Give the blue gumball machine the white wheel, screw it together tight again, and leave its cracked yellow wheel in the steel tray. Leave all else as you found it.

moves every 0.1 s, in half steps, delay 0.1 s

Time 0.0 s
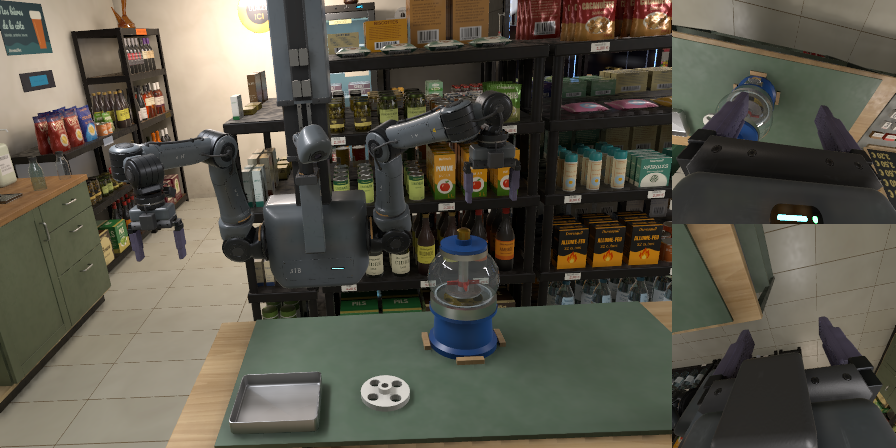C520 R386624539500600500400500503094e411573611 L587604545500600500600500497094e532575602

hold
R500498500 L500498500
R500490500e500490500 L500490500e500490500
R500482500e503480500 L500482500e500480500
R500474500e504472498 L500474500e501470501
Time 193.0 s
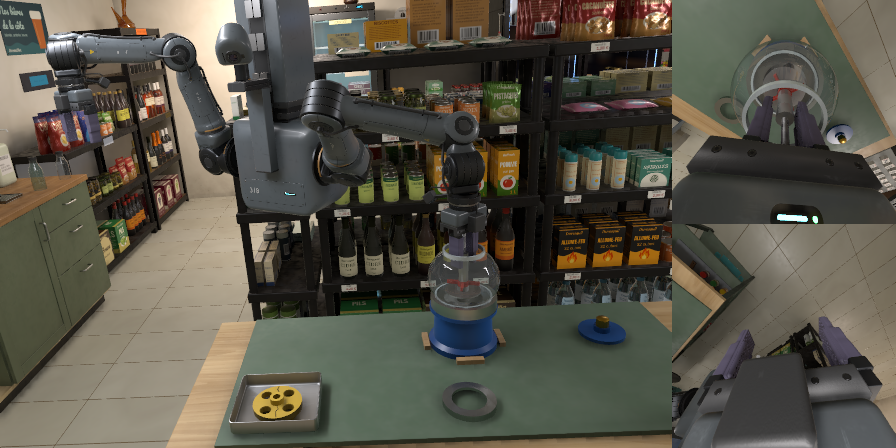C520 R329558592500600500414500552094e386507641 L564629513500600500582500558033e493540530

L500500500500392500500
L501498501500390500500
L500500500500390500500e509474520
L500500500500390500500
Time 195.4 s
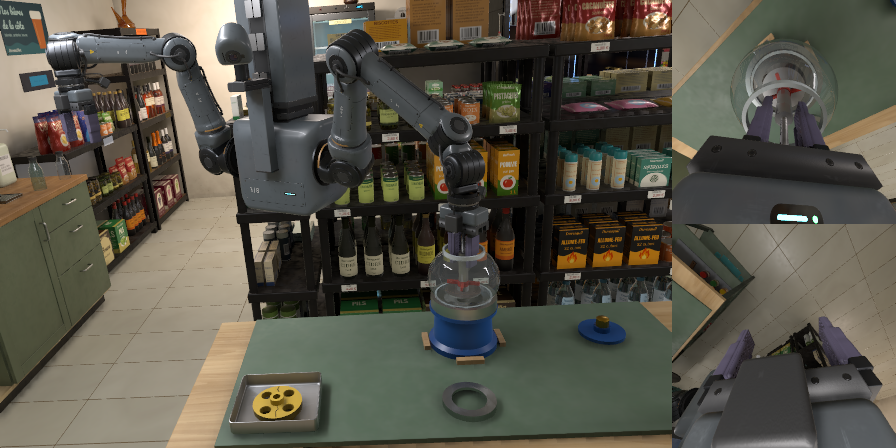C520 R329559592500600500414500552094e386507641 L564629513500600500573500432033e509516553

hold
hold
L500500500500502500500
hold
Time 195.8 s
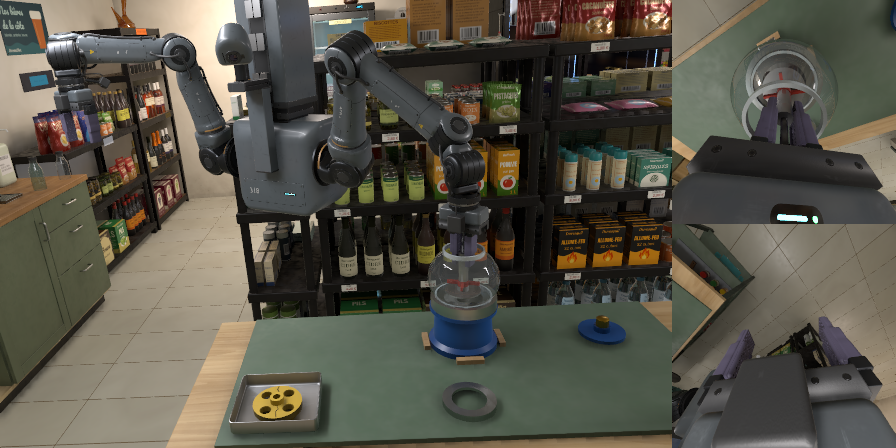C520 R329558592500600500414500552094e386507641 L564629513500600500578500437022e509517553

hold
hold
L500500500500546500500
L500500500500594500500
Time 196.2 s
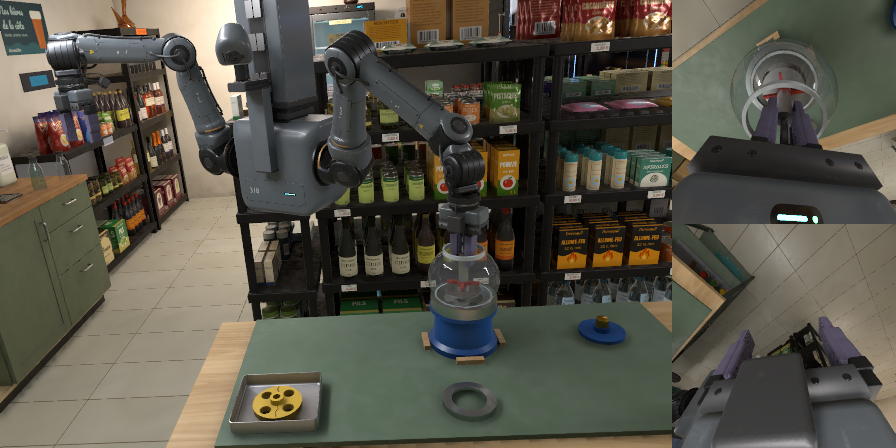C520 R329558592500600500414500552094e386507641 L564629513500600500575500433022e509517553

L500500500500608500500
L500500500500608500500
L501500499500610500500
L501500499500610500500
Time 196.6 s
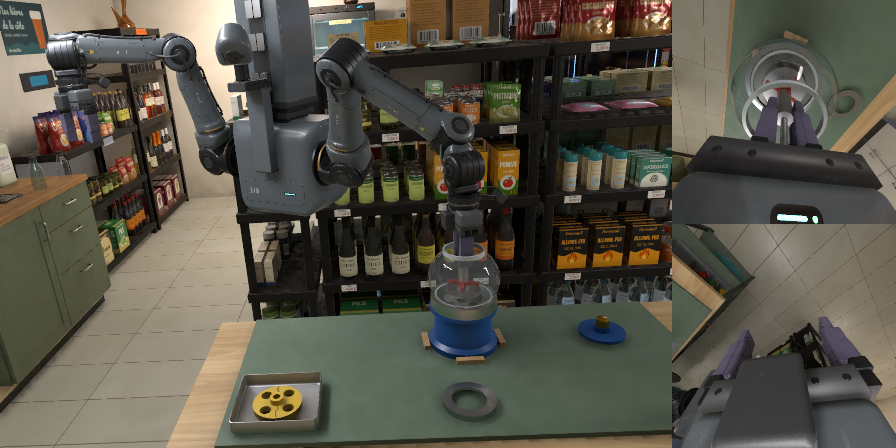C520 R329558592500600500414500552094e386507641 L564629513500600500492500400022e503522546

L501500499501610499500
L501500499501608499500
L501500499500608500500e485520478
L501500499500610500500
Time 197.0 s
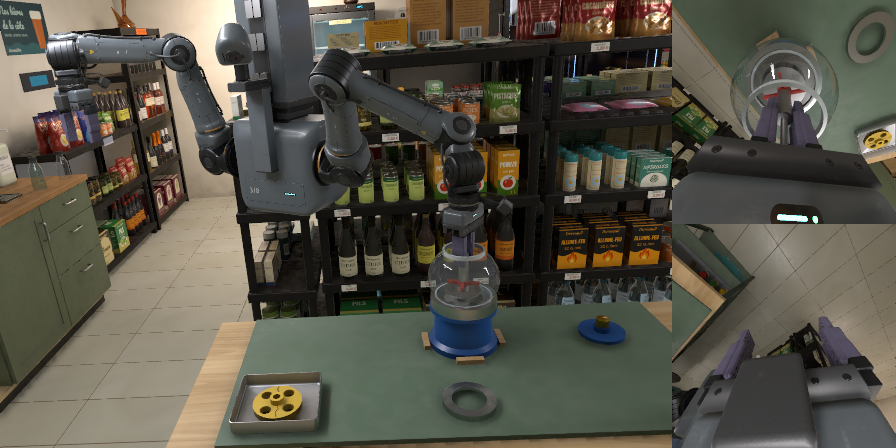C520 R329558592500600500414500552094e386507641 L564629514500600500421500439022e499527540

L500500497500610500500
L500500497500610500500e488522481
L500500497500610500500
L500500497500610500500
